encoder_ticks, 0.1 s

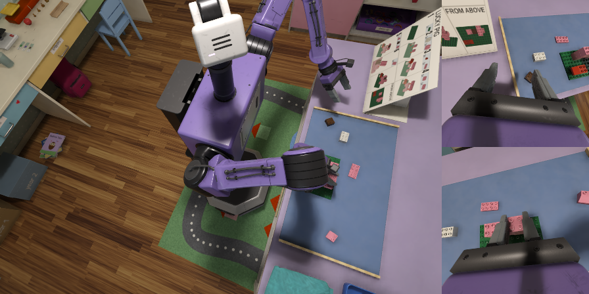R joints 124 -11 34 117 30 63 132, 483 -26 99, 73 -1 -68, -1 -100 0, 30. L joints 169 49 -33 136 -49 19 146, 428 346 146, 66 -25 -71, -34 -94 0, 72. Torso joints 788. Base. Camera 258 -362 1077, -24 30 -92, 92 36 -13
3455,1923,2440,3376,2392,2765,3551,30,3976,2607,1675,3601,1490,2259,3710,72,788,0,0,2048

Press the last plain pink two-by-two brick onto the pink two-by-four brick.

3443,1920,2433,3360,2401,2746,3551,0,3975,2607,1679,3598,1492,2256,3712,72,787,0,0,2048
